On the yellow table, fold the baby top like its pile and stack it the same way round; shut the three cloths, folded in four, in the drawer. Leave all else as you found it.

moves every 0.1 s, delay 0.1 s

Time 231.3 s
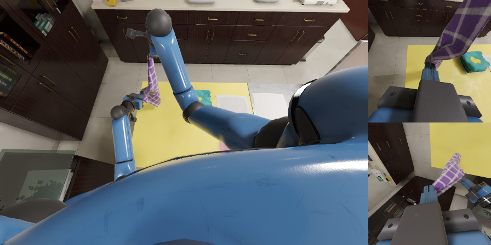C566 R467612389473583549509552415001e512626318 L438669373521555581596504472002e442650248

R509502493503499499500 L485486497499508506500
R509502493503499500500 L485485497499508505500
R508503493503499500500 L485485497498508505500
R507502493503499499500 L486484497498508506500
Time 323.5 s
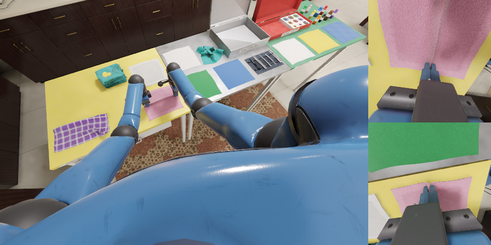C565 R486696396499600501542502409004e519626328 L439695375499600501542501409004e441628299

R499479502502500500500 L500479502502500501500
R499479504502500501500 L499480503503499502500
R499480505503500502500 L499479504503499502500
R498479506503500502500 L499479504503500502500
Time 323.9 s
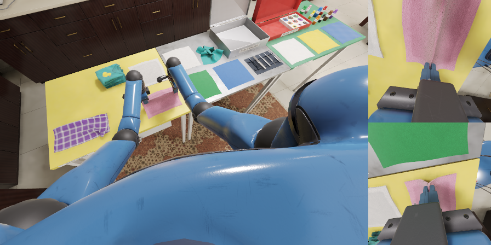C565 R486685397498600505541505409004e520629326 L439685375497600506542506410004e441631296

R498479505503500501500 L499479505503500502500
R497479506504500501500 L498480505504500502500
R496481507504500502500 L497481507504500502500
R495484511503500502500 L495484510503500502500
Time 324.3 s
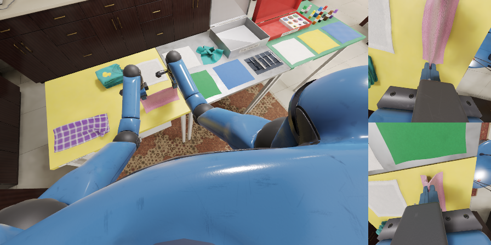C565 R485675398495599511541512410004e521630324 L438675376495599511542512410004e442632295

R494488515503500501500 L494486515503500502500
R493492515 L494492515502500501500
R494495513502500501500 L495496513502500501500
L497498509
